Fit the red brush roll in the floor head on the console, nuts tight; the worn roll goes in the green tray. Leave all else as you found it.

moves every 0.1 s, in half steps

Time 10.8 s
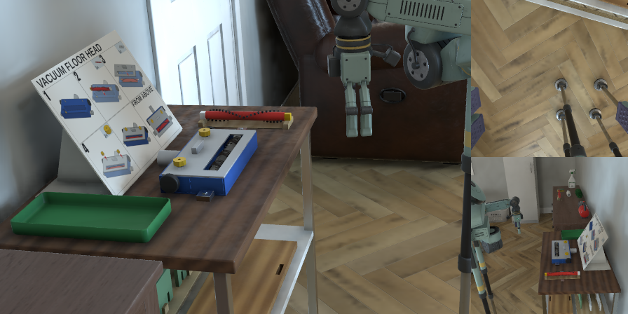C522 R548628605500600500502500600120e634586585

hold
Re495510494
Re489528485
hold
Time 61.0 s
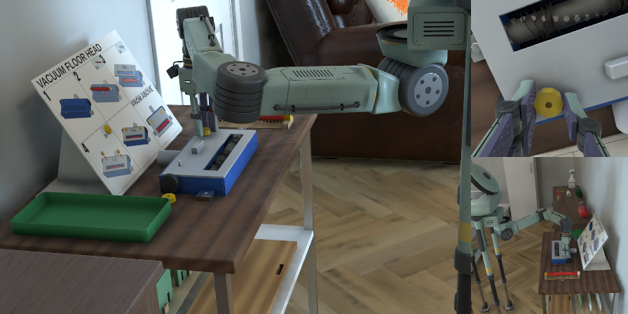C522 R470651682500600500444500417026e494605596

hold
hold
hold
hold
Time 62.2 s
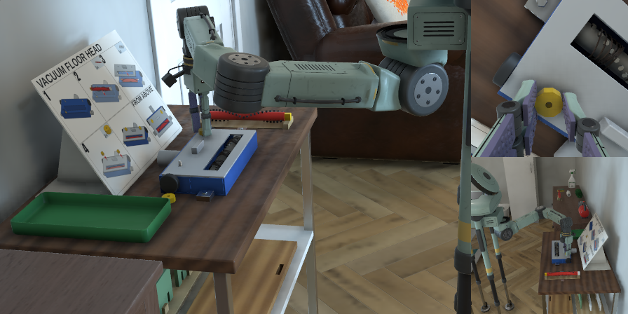C522 R470651682500600500545500410025e495600596

R497500499500386500500e505474502
R497500499498386501500
R497500499498386501500e505474502
R497500499500386500500
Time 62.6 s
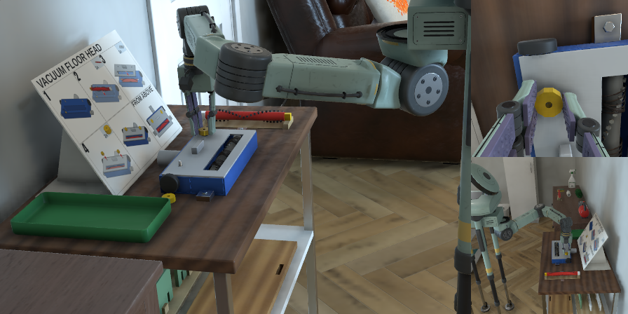C522 R470651682500600500593500463025e496595596

R497500499500384500500e507472502
R497500499500384500500
R497500499500386500500e510468503
R497500499500388500500
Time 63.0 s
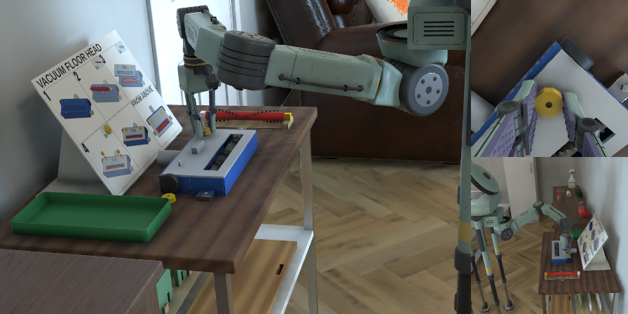C522 R470651682500600500585500553025e498590596

R497500499500384500500e503492501
R497500499500384500500
R497500499500388500500e501496502
R497500499500386500500e496510501
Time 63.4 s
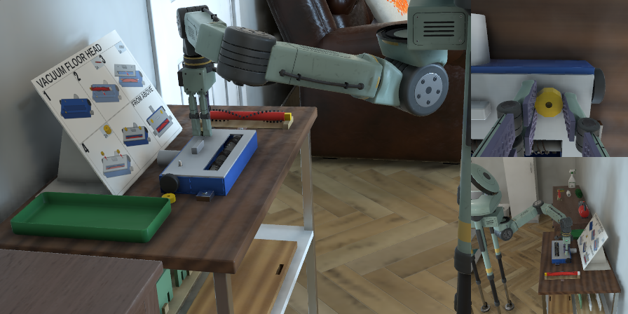C522 R470651682500600500516500599025e498588596

R497500499500386500500
R497500499500388500500
R497500499500388500500e498504501
R497500499500386500500
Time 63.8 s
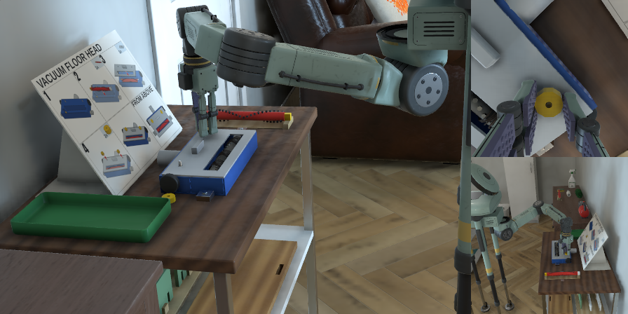C522 R470651682500600500438500578025e498589596

R497500499500386500500
R497500499500394500500e510472503
R497500499500434500500
R499500498500474500511
